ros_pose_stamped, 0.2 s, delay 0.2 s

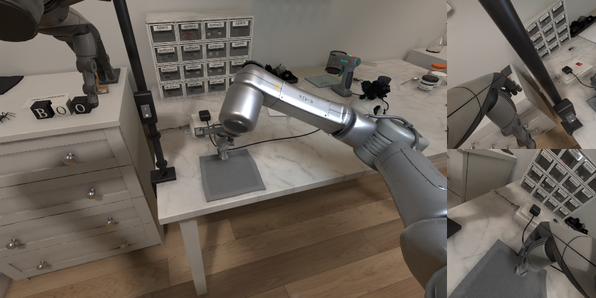R 595 -145 18, -3 0 -100, 100 -4 -3, 0, tips 18 43 123, 20 56 124, 7 47 76, -11 43 68. L 587 99 267, 0 0 -100, -100 0 0, 104, tips 9 10 133, 25 -112 135, 6 -113 135, -11 -113 131. Camera 137 -23 448, 73 -20 -65, -27 -96 0
right_pose: {position: {x: 0.5952, y: -0.1454, z: 0.0184}, orientation: {x: -0.722, y: -0.692, z: 0.010, w: 0.010}}
right_gripper: {position: 0.0000}
right_thumb: {thumb_x: 0.0184, thumb_y: 0.0434, thumb_z: 0.1230}
right_index: {index_x: 0.0197, index_y: 0.0560, index_z: 0.1236}
right_middle: {middle_x: 0.0070, middle_y: 0.0470, middle_z: 0.0765}
right_ring: {ring_x: -0.0108, ring_y: 0.0435, ring_z: 0.0682}
left_pose: {position: {x: 0.5873, y: 0.0993, z: 0.2667}, orientation: {x: 0.707, y: -0.707, z: -0.001, w: 0.000}}
left_gripper: {position: 0.1037}
left_thumb: {thumb_x: 0.0088, thumb_y: 0.0099, thumb_z: 0.1331}
left_index: {index_x: 0.0249, index_y: -0.1124, index_z: 0.1349}
left_middle: {middle_x: 0.0065, middle_y: -0.1126, middle_z: 0.1353}
left_ring: {ring_x: -0.0113, ring_y: -0.1132, ring_z: 0.1313}

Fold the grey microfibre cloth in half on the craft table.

right_pose: {position: {x: 0.5521, y: -0.1432, z: 0.0522}, orientation: {x: -0.722, y: -0.692, z: 0.010, w: 0.010}}
right_thumb: {thumb_x: 0.0222, thumb_y: 0.0716, thumb_z: 0.1064}
right_index: {index_x: 0.0253, index_y: 0.0306, index_z: 0.1041}
right_middle: {middle_x: 0.0070, middle_y: 0.0471, middle_z: 0.0714}
right_ring: {ring_x: -0.0108, ring_y: 0.0445, ring_z: 0.0631}
left_pose: {position: {x: 0.5866, y: 0.0994, z: 0.2671}, orientation: {x: 0.707, y: -0.707, z: 0.000, w: 0.000}}
